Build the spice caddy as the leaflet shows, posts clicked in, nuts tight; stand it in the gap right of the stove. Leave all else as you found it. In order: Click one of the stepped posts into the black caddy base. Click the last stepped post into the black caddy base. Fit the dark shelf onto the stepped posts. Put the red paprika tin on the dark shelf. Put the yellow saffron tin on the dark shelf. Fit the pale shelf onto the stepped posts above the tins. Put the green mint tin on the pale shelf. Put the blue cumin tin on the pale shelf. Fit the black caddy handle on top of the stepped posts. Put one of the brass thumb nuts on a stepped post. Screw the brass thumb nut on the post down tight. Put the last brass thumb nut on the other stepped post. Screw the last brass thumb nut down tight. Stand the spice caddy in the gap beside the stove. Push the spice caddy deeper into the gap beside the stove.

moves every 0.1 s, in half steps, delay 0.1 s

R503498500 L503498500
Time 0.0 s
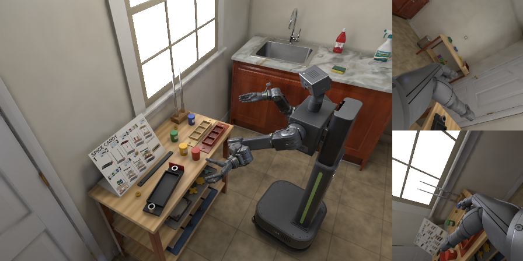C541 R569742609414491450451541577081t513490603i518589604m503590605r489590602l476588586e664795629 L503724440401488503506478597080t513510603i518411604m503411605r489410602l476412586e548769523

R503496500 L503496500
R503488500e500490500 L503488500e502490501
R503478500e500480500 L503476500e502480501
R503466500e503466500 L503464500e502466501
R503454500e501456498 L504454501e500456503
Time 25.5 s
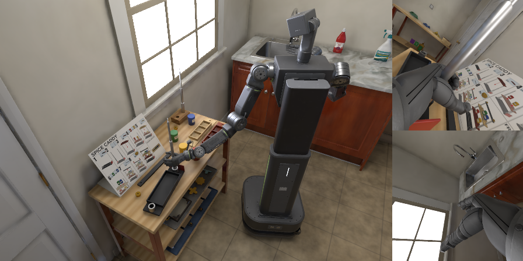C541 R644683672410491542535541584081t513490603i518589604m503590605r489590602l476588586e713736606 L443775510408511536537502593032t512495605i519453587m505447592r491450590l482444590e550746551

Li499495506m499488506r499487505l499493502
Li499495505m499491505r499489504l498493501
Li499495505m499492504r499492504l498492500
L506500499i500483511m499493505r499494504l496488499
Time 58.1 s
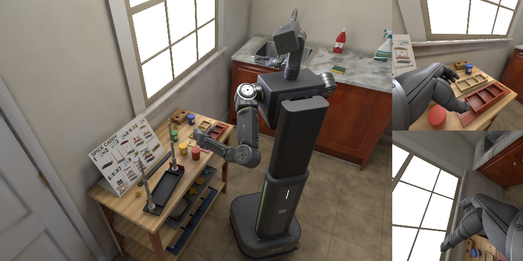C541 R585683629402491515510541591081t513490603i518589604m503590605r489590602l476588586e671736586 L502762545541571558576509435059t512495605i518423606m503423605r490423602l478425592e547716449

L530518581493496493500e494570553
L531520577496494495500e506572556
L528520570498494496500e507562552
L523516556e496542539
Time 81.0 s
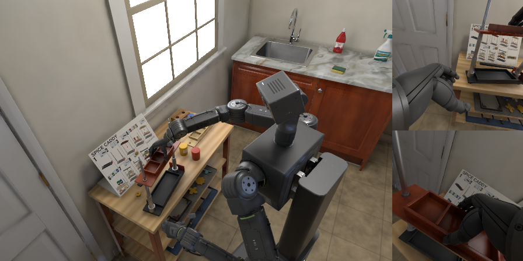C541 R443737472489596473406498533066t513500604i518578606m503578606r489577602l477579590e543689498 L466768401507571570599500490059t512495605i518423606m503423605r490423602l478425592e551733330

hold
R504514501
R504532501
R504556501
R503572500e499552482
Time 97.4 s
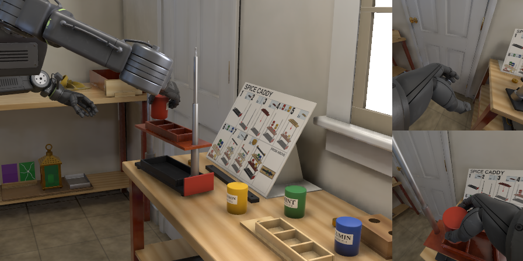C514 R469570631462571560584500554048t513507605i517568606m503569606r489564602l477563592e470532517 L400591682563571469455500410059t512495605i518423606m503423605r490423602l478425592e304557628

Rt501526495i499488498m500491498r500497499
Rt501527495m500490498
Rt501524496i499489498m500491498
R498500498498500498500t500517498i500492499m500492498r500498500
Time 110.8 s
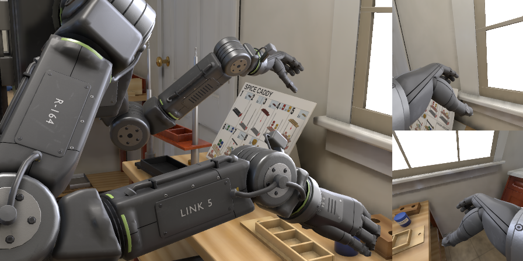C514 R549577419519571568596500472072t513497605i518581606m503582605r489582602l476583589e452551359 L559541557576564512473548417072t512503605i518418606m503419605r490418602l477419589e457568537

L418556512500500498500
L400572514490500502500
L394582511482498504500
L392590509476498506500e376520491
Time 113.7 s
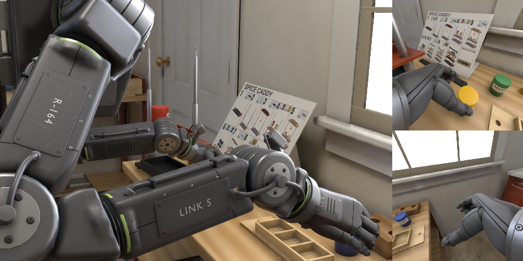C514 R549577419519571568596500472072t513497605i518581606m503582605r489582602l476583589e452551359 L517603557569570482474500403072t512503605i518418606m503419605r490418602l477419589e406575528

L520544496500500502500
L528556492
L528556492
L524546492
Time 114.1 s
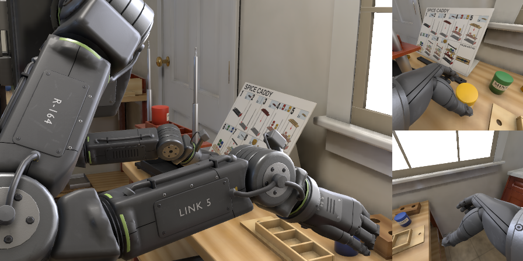C514 R549577419520571568596500472072t513497605i518581606m503582605r489582602l476583589e452551359 L520609557568571482474500403072t512503605i518418606m503419605r490418602l477419589e410576526

L520536494
L512522496
hold
hold
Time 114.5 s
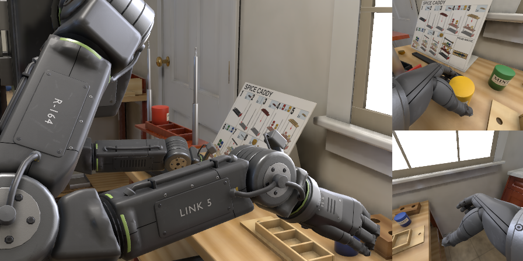C514 R549577419519571568596500472072t513497605i518581606m503582605r489582602l476583589e452551359 L524616555568571482474500403072t512503605i518418606m503419605r490418602l477419589e414577524

hold
hold
Lt501495500i500505500m500506500r500505500l500505502
Lt501489500i500510500m500512500r500510500l500511502
Lt500489500i500511500m500513501r500511500
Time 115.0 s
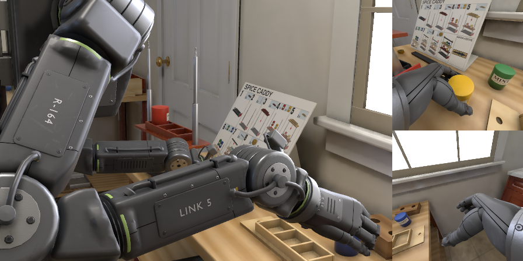C514 R549577419519571568596500472072t513497605i518581606m503582605r489582602l476583589e452551359 L524616555568571482474500403066t512500605i518421606m503422605r490421602l477422591e415578523

Lt500491500i500509500m500505501r500504500l500504500
Lt500496500i500504500m500499500r500505500l500501500
Lt500491500i500503500m500503499r500506500l500503500
Lt502470494i499514498m500510498
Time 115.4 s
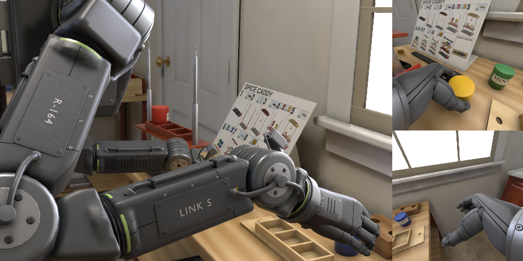C514 R549577419519571568596500472072t513497605i518581606m503582605r489582602l476583589e452551359 L524616555568571482474500403050t513492605i518430606m503429605r490431602l477430592e415578523

Lt505452482i499526494m500515496
Lt506450478i499529493m500517496r500508498
Lt504454481m501519496l500501500
Lt503461486i499524495m501516497r500506499l500503500
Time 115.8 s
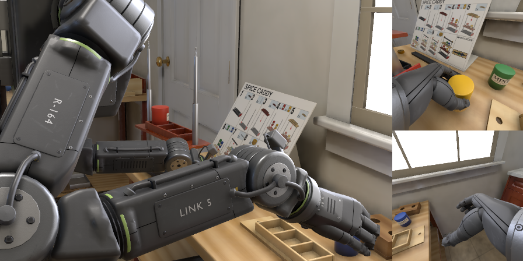C514 R549577419519571568596500472072t513497605i518581606m503582605r489582602l476583589e452551359 L524616555568571482474500403046t514489605i517430605m503430605r489434602l477433592e415578523

Lt500469491i500520497m501513498r500504500
Lt499477495i500515498m501510498r501502500
Lt498485498i500510499m501508499r501501500
L498496500t498490499i500507499m500506499
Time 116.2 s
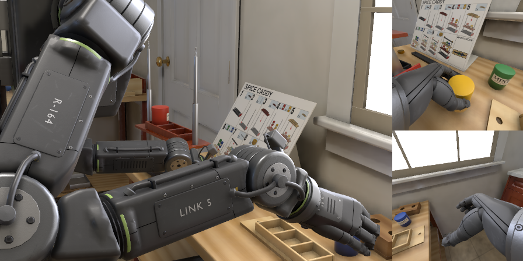C514 R549577419519571568596500472072t513497605i518581606m503582605r489582602l476583589e452551359 L524616555568571482474500403047t514490605i518430605m503430605r489435602l477435592e415578523

L498476500t498492499i500505499r500500501
L498452500t499493500i500504500m500504500e492494520
L496432500500502500500t500491500e488492528
L494426498500504500500t501485499i500507500m501506500r500502499
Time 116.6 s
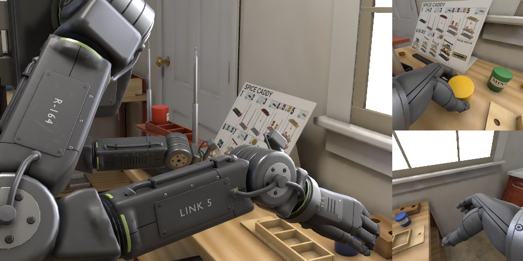C514 R549577419519571568596500472072t513497605i518581606m503582605r489582602l476583589e452551359 L524612555568571482474500403049t511493605i518431605m503431606r490434603l477435592e414577524

L488424498500506500500t502475496i499512499m500509499r500503499
L480426498500510498500t504463490i499519497m500512497r500504499
L462422502500516498500t504463490m500512497
L444416508500520500500t503469492i500516497m501511497
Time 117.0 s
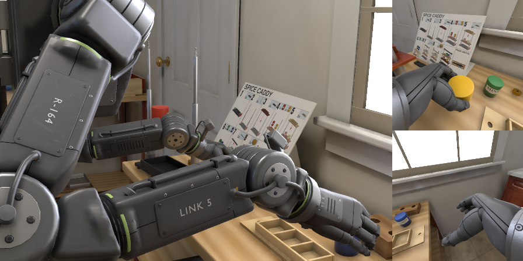C514 R549577419519571568596500472072t513497605i518581606m503582605r489582602l476583589e452551359 L522599555567571479470500405047t512491605i518431605m503431606r489435602l477435592e411576529

L422414518500522500500t501476495i500513498m501509498r500502500e414442588
L406418526500524500500t500482497i500510499m501508498
L396426536498520500500t500487499i499507500m500507499r500501500
L394432543498516500500t500490499i499506500m500505499
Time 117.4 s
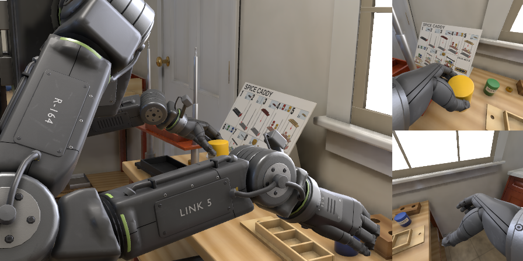C514 R549577419519571568596500472072t513497605i518581606m503582605r489582602l476583589e452551359 L509586558564571471459500409048t513491604i518431605m503431606r489436602l477436592e398568542

L394438551t500492500i499504500
L396442560
L402446570500494498500t500486499i500507499
L410450582502484498500t501478497i500510499m500507499
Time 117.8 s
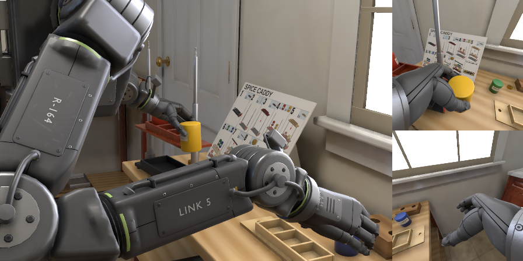C514 R549577419519571568596500472072t513497605i518581606m503582605r489582602l476583589e452551359 L491576567562571467455499411049t512493605i517431605m503431606r489436602l477436592e380550551

L422456592502474500500t502467493i500516498m500510498r501503499e446446482
L438462600502466500500t503465491i500518497m501511497e468472484
L460470600500462500500t502470494i499516498m501510498
L482478594500460500500t502475495i499513498r500502500
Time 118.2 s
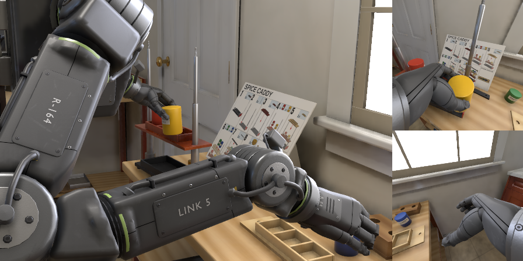C514 R549577419520571568596500472072t513497605i518581606m503582605r489582602l476583589e452551359 L479569581567571477467500406047t512491605i518431605m503431605r490436602l477436592e369539550

L504486586500458500500t501480497i499511499m500508499r500501500
L522492580502458500500t501485498i500508499m500507499
L534502570502462500500t500489499i500506500m500506499
L540510558502468500500t500491499i500505500m500505499r500499500
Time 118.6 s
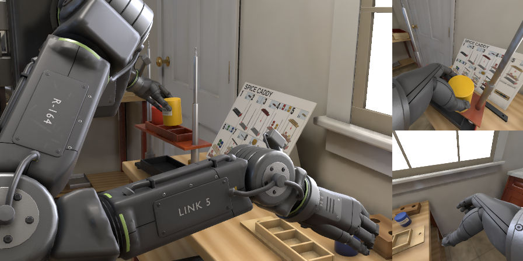C514 R549577419520571568596500472072t513497605i518581606m503582605r489582602l476583589e452551359 L479567596570571492489500401048t513492605i518431605m503431606r490436602l477436592e374544551

L536520544500476500500e556534520
L528524528500482500500t501485499i499508500m501506499r500501500e542526512
L516520514t501478497i499512499m501508499r500502500
Lt502473495i500514498m501509498r500503500
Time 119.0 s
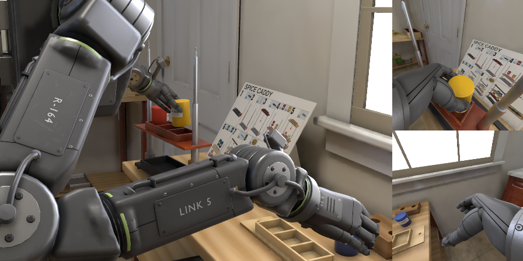C514 R549577419520571568596500472072t513497605i518581606m503582605r489582602l476583589e452551359 L485570603570571501502499400048t512492604i518431606m503431606r490435602l477436592e383551555

L502504502i500514498
Lm500509498r500503499
Lt501477496i499512498
Lt501480497i499510499m500508499r500502500
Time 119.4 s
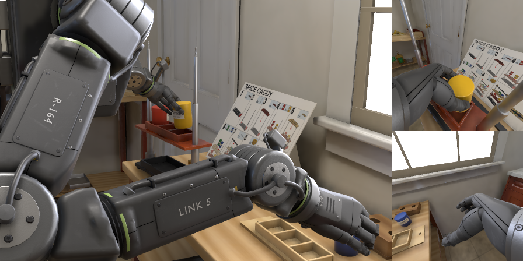C514 R549577419520571568596500472072t513497605i518581606m503582605r489582602l476583589e452551359 L486571604570571502504500400047t513491605i518431606m503431606r489436602l477436592e385552555

L498506500500500504500t501484498i500508499m500506499r500501500
L498518502500500510500t500486499i500507500
L500530502502500514500t500488499
L500538502
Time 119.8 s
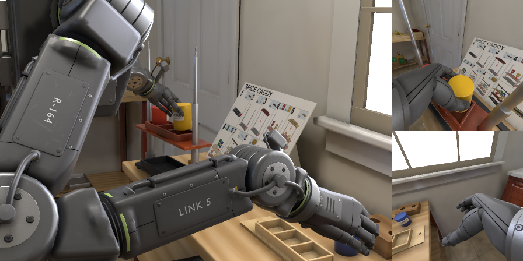C514 R549577419520571568596500472072t513497605i518581606m503582605r489582602l476583589e452551359 L486573604567574502504500400048t513492605i518431606m503431606r489436602l477436592e386552556

L500538500500500506500t501482498i500510499m501507499
L498532498t501477496i500512498m501508498r500502500
L498522500t501476496
Lt501478496
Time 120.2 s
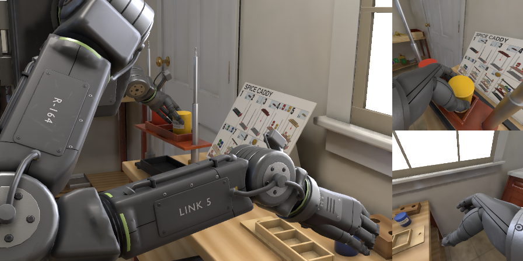C514 R549577419520571568596500472072t513497605i518581606m503582605r489582602l476583589e452551359 L486579604565576502504500400048t513492605i518431605m503431605r489436602l477436592e387553555

Lt501480497i499510499
Lt500482498m500507499
Lt500483498i499508499m500506499
Lt500484498
Lt500488499i500506500m500504499r500501500
Lt500496500i500502500m500502500
Lt500501500i500499500m500499500r500499500l500499500
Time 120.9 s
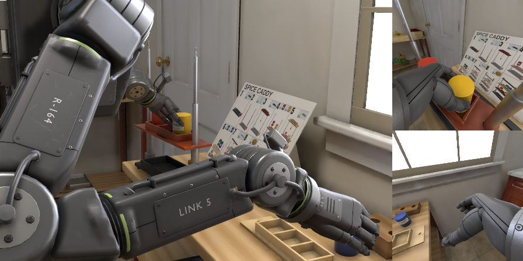C514 R549577419520571568596500472072t513497605i518581606m503582605r489582602l476583589e452551359 L486580604565576502504500400049t513492604i518430605m503431605r489436602l477436592e387553554

Lt500501500m500499500r500498500l500498500
L500500498t500501500i500498500m500498500r500497500l500497500
Lt500502500i500498500m500498500r500497500l500497500
Lt500505500i500495500m500495500r500493500l500493500
Lt500510500i500490500m500490500r500485500l500486498
Lt499508500m500491500r500486500l500488497
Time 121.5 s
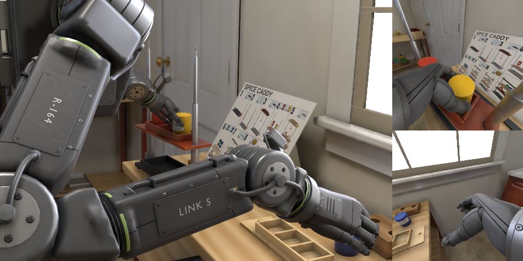C514 R549577419520571568596500472072t513497605i518581606m503582605r489582602l476583589e452551359 L486580604565576502504500400056t513496605i518427605m503427605r489432602l476431592e387554554

hold
Ll500498499
Ll500497499
Lt500499500
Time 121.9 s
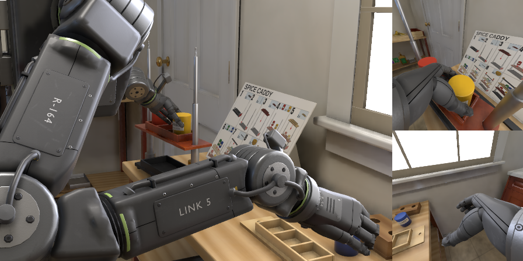C514 R549577419520571568596500472072t513497605i518581606m503582605r489582602l476583589e452551359 L486580604565576502504500400072t512504605i518419605m503419605r489418602l477421590e387554554

hold
hold
L488478500t500506499i499494499m500494500r501494500l500495498e486484506
L474458498t500508499i500492499m500492500r501493500l500494497e474472508
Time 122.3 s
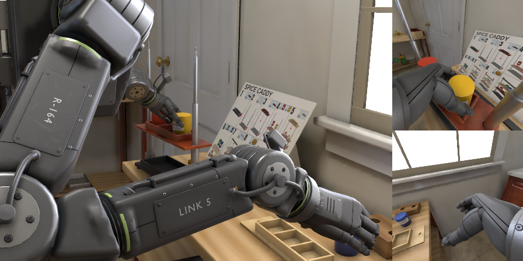C514 R549577419520571568596500472072t513497605i518581606m503582605r489582602l476583589e452551359 L486580604565576502504500400072t512503605i518418605m503418605r489418602l477418589e387554554

L460434498i500494499r500493500e462462506
L452422496502502500500r500497500e454460500
L448426484504508498500e446460484
L448444468504518496500
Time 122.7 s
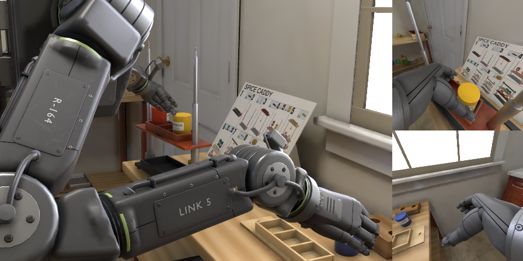C514 R549577419520571568596500472072t513497605i518581606m503582605r489582602l476583589e452551359 L479569604565576502503500400080t513510603i518411604m503411605r489410602l477412586e381548555

L456470450506524494500
L464494438508528490500
L474518422512532486500
L484534410514536480500
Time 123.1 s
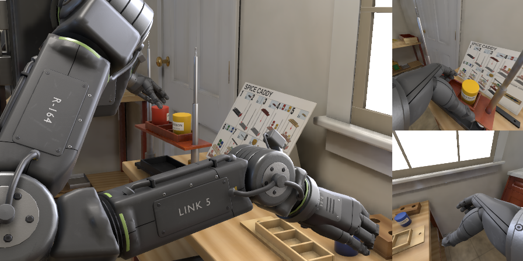C514 R549577419520571568596500472072t513497605i518581606m503582605r489582602l476583589e452551359 L472565595568573496490504401080t513511603i518411604m503411605r490410602l477412586e371543548

L494544402516540478500
L504550400516540476500
L514550400518540476500
L522550404518538476500
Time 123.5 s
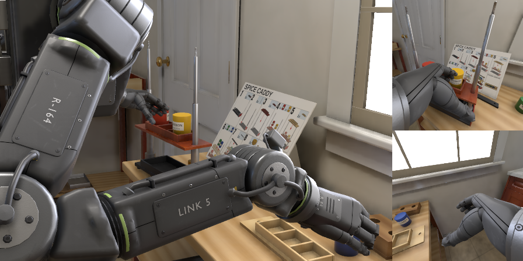C514 R549577419520571568596500472072t513497605i518581606m503582605r489582602l476583589e452551359 L472573577575564486467518407080t513511603i518411604m503411605r490410602l477412586e363543532

L530546412518536478500
L534540422516532482500
L538534430516530486500
L540528438514526490500
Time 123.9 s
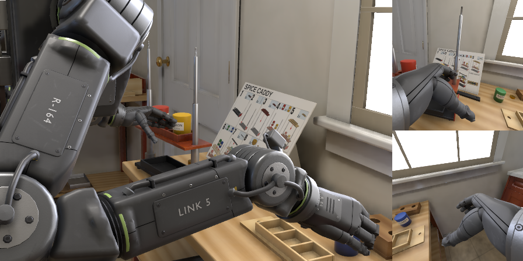C514 R549577419520571568596500472072t513497605i518581606m503582605r489582602l476583589e452551359 L477578565579558479455530416080t513511603i518411604m503411605r490410602l477412586e364544529

L544526440516524492500
L550524438516524492500
L562522434518526494500
L574520430518526498500
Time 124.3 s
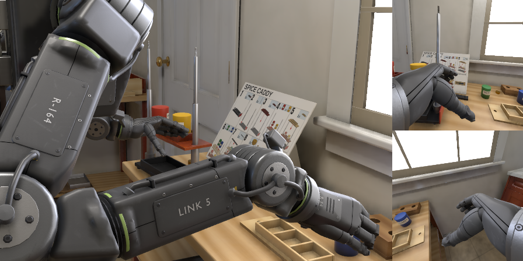C514 R549577419520571568596500472072t513497605i518581606m503582605r489582602l476583589e452551359 L484583554578556473446540426080t513511603i518411604m503411605r490410602l477412586e368549530

L590520426520526504500
L604518422522524510500
L616514421520522518500e600566534
L622512421518520524500e616566537
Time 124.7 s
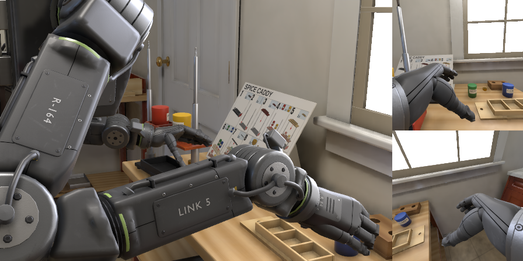C514 R549577419520571568596500472072t513497605i518581606m503582605r489582602l476583589e452551359 L499586542573561469435547440080t513511603i518411604m503411605r490410602l477412586e378558534

L624512423516516532500e634562535
L624514425514514536500
L624518427512510542500
L622524425508510546500
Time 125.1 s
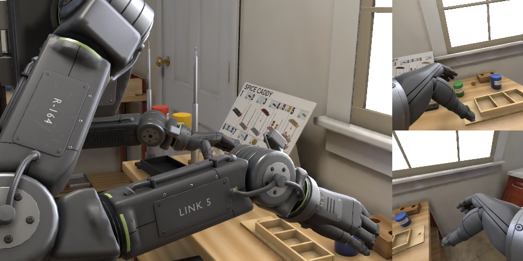C514 R549577419520571568596500472072t513497605i518581606m503582605r489582602l476583589e452551359 L520590529558575469423539450080t513511603i518411604m503411605r490410602l477412586e398569538

L620532423506508550500
L612542421504510550500
L598550424504510546500
L582556430502510538500e632490477
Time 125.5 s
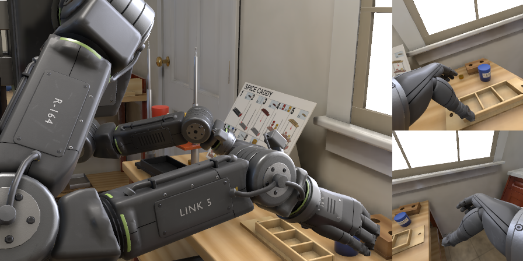C514 R549577419520571568596500472072t513497605i518581606m503582605r489582602l476583589e452551359 L539596516534589469413518455080t513511603i518411604m503411605r490410602l477412586e427575536

L560556442502510530500e604482494
L542554456500510522500e578478510
L526550470500508516500e556478516
L516544482500508510500e538484510
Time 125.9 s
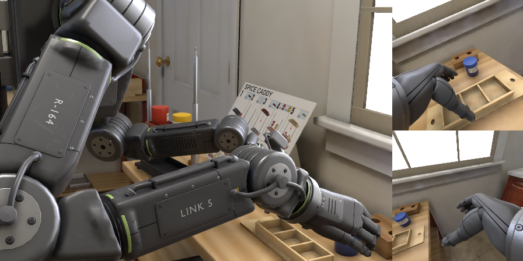C514 R549577419519571568596500472072t513497605i518581606m503582605r489582602l476583589e452551359 L549606507517593468408503460080t513511603i518411604m503411605r490410602l477412586e446573533

L508530490e522490504
hold
hold
L498500500
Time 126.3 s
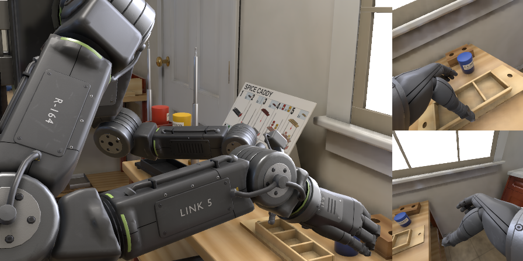C514 R549577419519571568596500472072t513497605i518581606m503582605r489582602l476583589e452551359 L550611505513594468407500463080t513511603i518411604m503411605r490410602l477412586e451571535

hold
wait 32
L498520496
L498540490
L498552488
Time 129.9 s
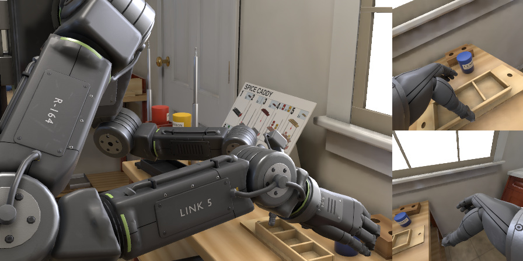C514 R549577419519571568596500472072t513497605i518581606m503582605r489582602l476583589e452551359 L550613504513594468407500463080t513511603i518411604m503411605r490410602l477412586e451571534

L500550488
L500542490
L500534492
L500522494
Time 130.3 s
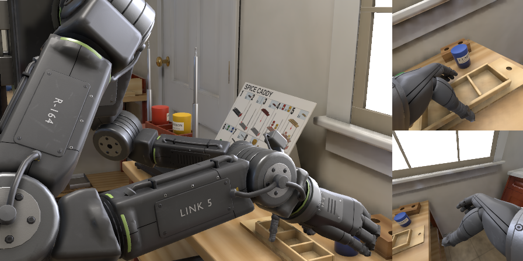C514 R549577419519571568596500472072t513497605i518581606m503582605r489582602l476583589e452551359 L551621502513594468407500463080t513511603i518411604m503411605r490410602l477412586e451572531

hold
L498502500502500500500
hold
L498498502
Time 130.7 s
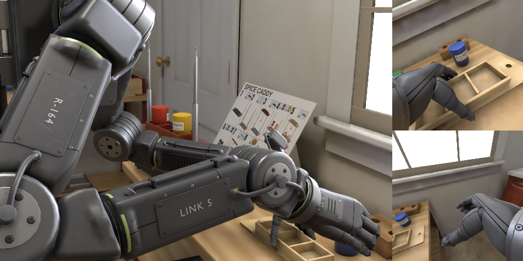C514 R549577419519571568596500472072t513497605i518581606m503582605r489582602l476583589e452551359 L551623502513594468407500463080t513511603i518411604m503411605r490410602l477412586e452572530

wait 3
Lt500492501i500507501m500504500r500504500l500503502
Lt500490501i500513501m500509500r500509500l500507504
Li500507501m500511500r500511500l500509504
Lt500494500i499500500m500509500r500509500l500504502
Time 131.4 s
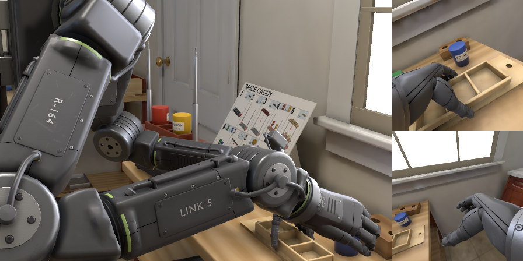C514 R549577419519571568596500472072t513497605i518581606m503582605r489582602l476583589e452551359 L551623502513594469407500463075t513504604i518418605m503415605r490414602l477415587e452572530

Lt500499500i500498500r500504500
Lt500484501i500508501m500503500r500501500l500504502
Lt501462496i500521500m500509499r500504500l500501500
Lt504443484i499531497m500515498r500507500l500503501
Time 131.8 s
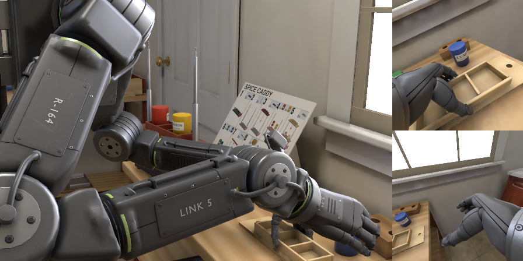C514 R549577419519571568596500472072t513497605i518581606m503582605r489582602l476583589e452551359 L551623502513594469407500463069t513502604i518420606m503421605r490421602l476419590e452572530

Lt504442482i499531497m500516498r500508500l501504502
Lm501516498l500505502
Lt502445483i500530497
Lt501448485i500529497m501515498l500503501
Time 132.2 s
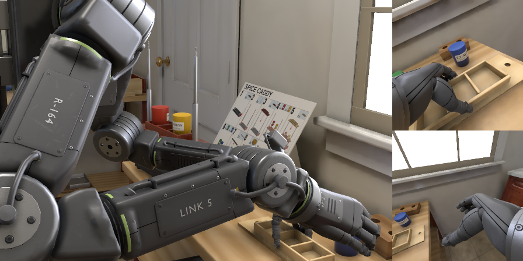C514 R549577419519571568596500472072t513497605i518581606m503582605r489582602l476583589e452551359 L551623502513594469407500463065t515499605i517421606m503421605r489422602l477421590e452572530

Lt500450487i500528498m501515499r501507500l501503501
Lt500452488i500527498m501514499
Lt499455490i500525499m501513499l501506502
L498482500t498457491r501506500
L498458500i500524499
L492436506t498457492m501512499l501505502
